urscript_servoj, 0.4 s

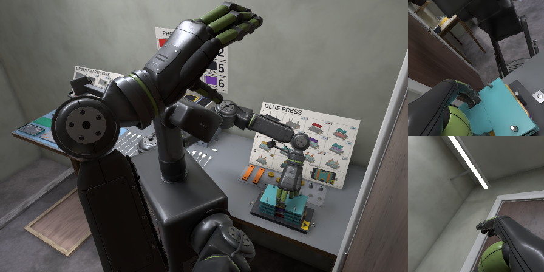R joints 52 139 51 92 -55 73 -140, 57 -201 770, 91 15 -39, 39 4 92, 96, tips 15 -12 123, 21 106 124, 4 106 125, -13 107 122, -28 104 102. L joints 94 14 -110 69 138 -79 -104, 449 20 89, 2 -1 -100, 84 55 1, 51, tips 15 -11 124, 24 -77 125, 6 -77 124, -10 -43 56, -22 -42 51. Torso joints 445. Base. Camera -173 -555 920, 38 74 -55, 87 -49 -4
servoj([0.9019, 2.4341, 0.8936, 1.5970, -0.9633, 1.2823, -2.4366]) # right
rq_move(0) # right
set_thumb([0.015, -0.012, 0.123]) # right
set_index([0.021, 0.106, 0.124]) # right
set_middle([0.004, 0.106, 0.125]) # right
set_ring([-0.013, 0.107, 0.122]) # right
set_little([-0.028, 0.104, 0.102]) # right
servoj([1.6484, 0.2467, -1.9152, 1.1998, 2.4096, -1.3843, -1.8100]) # left
rq_move(119) # left
set_thumb([0.015, -0.011, 0.124]) # left
set_index([0.024, -0.077, 0.125]) # left
set_middle([0.006, -0.077, 0.124]) # left
set_ring([-0.010, -0.043, 0.056]) # left
set_little([-0.022, -0.042, 0.051]) # left
set_torso([0.445])
set_base([0.000, 0.000, 0.0000])

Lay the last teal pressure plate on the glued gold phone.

servoj([1.6506, 0.2452, -1.9117, 1.1982, 2.4096, -1.3883, -1.8070]) # left
rq_move(100) # left
set_thumb([0.015, -0.006, 0.124]) # left
set_index([0.023, -0.082, 0.125]) # left
set_middle([0.006, -0.082, 0.125]) # left
set_ring([-0.010, -0.042, 0.057]) # left
set_little([-0.021, -0.042, 0.051]) # left
